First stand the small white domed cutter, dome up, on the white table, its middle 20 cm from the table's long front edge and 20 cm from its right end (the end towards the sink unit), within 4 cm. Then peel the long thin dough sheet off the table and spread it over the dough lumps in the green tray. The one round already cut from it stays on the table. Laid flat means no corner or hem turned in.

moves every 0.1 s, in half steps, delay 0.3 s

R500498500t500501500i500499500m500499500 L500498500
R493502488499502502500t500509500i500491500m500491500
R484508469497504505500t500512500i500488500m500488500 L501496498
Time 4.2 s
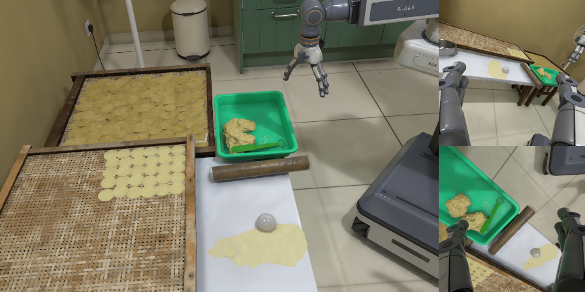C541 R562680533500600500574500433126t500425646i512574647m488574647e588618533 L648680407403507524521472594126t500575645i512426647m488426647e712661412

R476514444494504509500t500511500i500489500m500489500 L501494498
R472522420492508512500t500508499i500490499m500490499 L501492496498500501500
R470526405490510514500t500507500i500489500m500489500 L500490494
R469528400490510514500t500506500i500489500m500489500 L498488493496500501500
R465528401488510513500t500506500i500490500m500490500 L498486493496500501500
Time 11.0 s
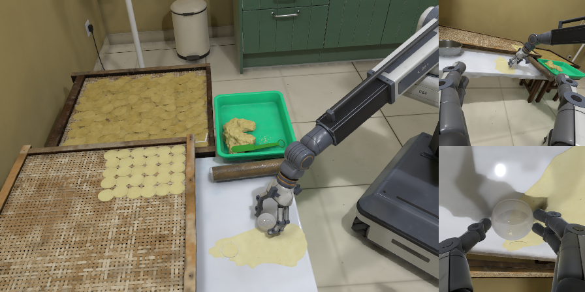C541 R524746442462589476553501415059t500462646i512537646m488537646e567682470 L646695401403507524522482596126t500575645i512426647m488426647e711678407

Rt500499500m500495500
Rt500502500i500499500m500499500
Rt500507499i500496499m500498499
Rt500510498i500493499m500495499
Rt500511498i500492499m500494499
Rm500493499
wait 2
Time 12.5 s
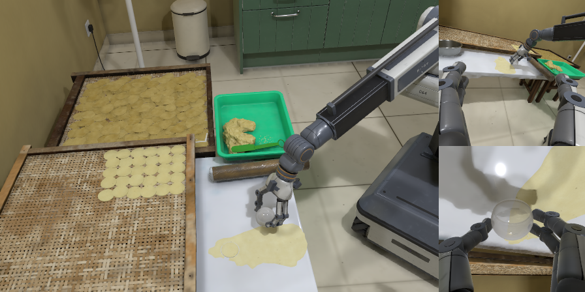C541 R522739445461589477552501415052t500465645i512536646m488532646e566676472 L646695401403507524522482596126t500575645i512426647m488426647e711678407

R438500574500516500500
R443506572500516500500
R452516562499514502500
R469530539499510502500
R487538517
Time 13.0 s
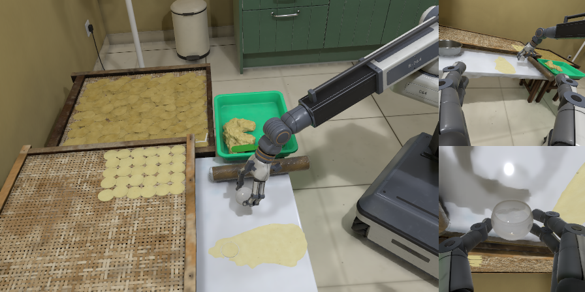C541 R506736464459589482540500408052t500465645i512536646m488532646e554674485 L646695401403507523522482596126t500575645i512426647m488426647e711678407

R497534505
R499526502
R502512501
hold
hold
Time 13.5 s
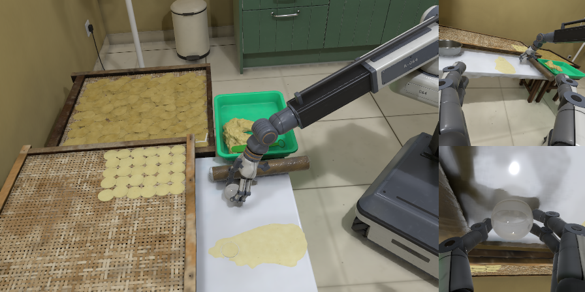C541 R499744473457589485533500406052t500465645i512536646m488532646e547681491 L646695401403507524522482596126t500575645i512426647m488426647e711678407

hold
Rt500505500i500496500m500497500
Rt500501500i500500501m500500501
Rt500499500i500502500m500501500
R500500500t500497500i500503500m500503500
Rt500496500i500504500m500504500
Rt500494500i500507500m500508500
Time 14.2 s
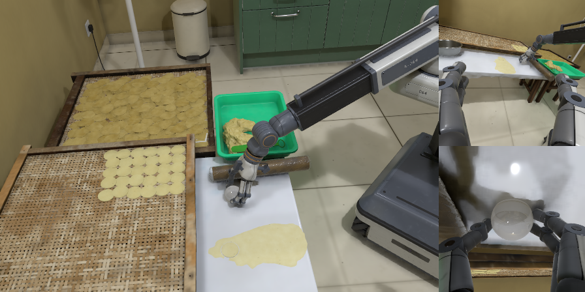C541 R499746473457589485533500406053t500464646i512536647m488533647e548683490 L646695401403507524522482596126t500575645i512426647m488426647e711678407

Ri500508500
Ri500508500
Ri500507500
hold
R500486500
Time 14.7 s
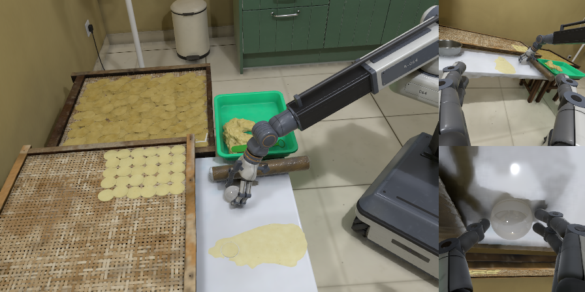C541 R499746473457589485533500406066t500458646i512542646m488540647e547683491 L646695401403507523522482596126t500575645i512426647m488426647e711678407

R500464500
R502436499502500501500i500497501
R505412495502498501500i500495500
R526420482509488505500
R554454463520472510500i500497500
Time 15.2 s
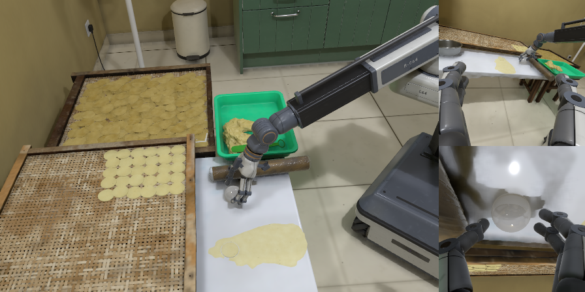C541 R499741473457589485533500406070t500457646i512547646m488541647e548680491 L646695401403507524522482596126t500575645i512426647m488426647e711678407

R575486446529462514500
R580502441531460515500
R582508441531458515500
R580508443531458515500
R580508441531458515500
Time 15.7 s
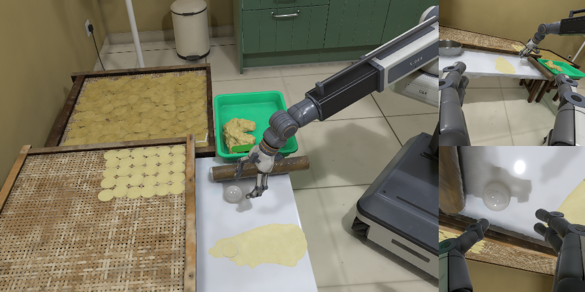C541 R511729464453588490551518416067t500457646i512542647m488541647e559668483 L646695401403507524522482596126t500575645i512426647m488426647e711678407

R582508441531460515500
R582508443531460515500
R582508443531458515500
R578510442531458515500
R571514443529462514500
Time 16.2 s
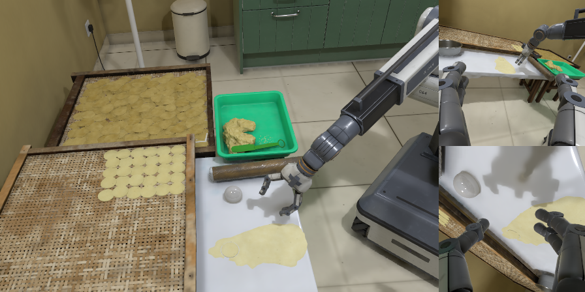C541 R533731448443582496573547450067t500457646i512542647m488541647e583672468 L646695401403507523522482596126t500575645i512426647m488426647e711678407

R557520443526468511500
R536530445521476508500
R516536450517482505500
R505534458514486504500
R502524469508492502500
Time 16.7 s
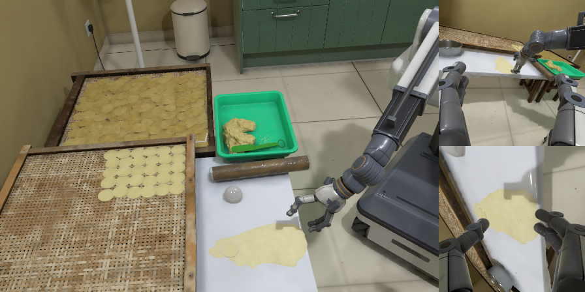C541 R551736433435576496576565492067t500457646i512542647m488541647e604679456 L646695401403507523522482596126t500575645i512426647m488426647e711678407

R502510486
R501500498500498500500
hold
hold
R501510498t500505500i500495500m500495500
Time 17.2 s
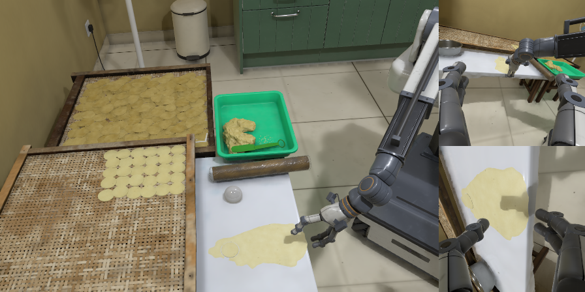C541 R552742425433574497574567504067t500457646i512542647m488541647e606686446 L646695401403507523522482596126t500575645i512426647m488426647e711678407

R501524498
R502532499t500505500i500495500m500495500
R502530499t500502500i500499500m500499500
R502524499t500505499i500496499m500496499
R500520500t500502500i500499500m500498500
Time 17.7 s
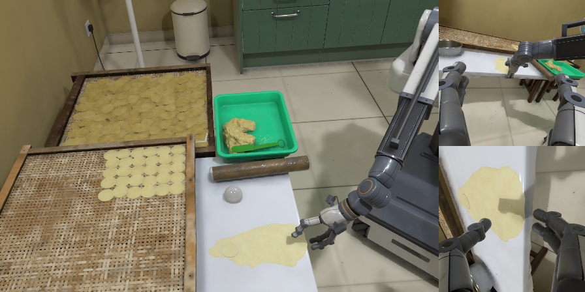C541 R552746425433574497574567504060t500461646i512538647m488538647e606689446 L646695401403507524522482596126t500575645i512426647m488426647e711678407

R500518500t500505499i500496499m500496499
R500516500t500499500i500499500m500500501
R502516501m500501500
R502514501i500501501
R499510502500502500500
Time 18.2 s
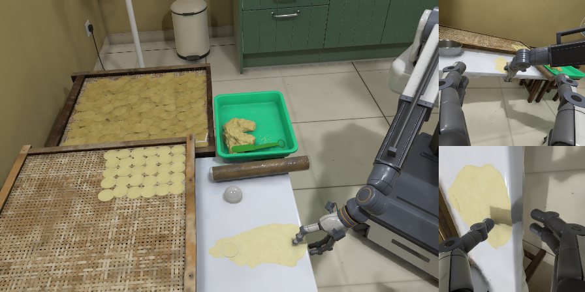C541 R552753424433574497574567504051t500466645i512535646m488534646e606695445 L646695401403507524522482596126t500575645i512426647m488426647e711678407

Rt500502501
hold
R499504502t500504501
Rt500505500
Rt500506500
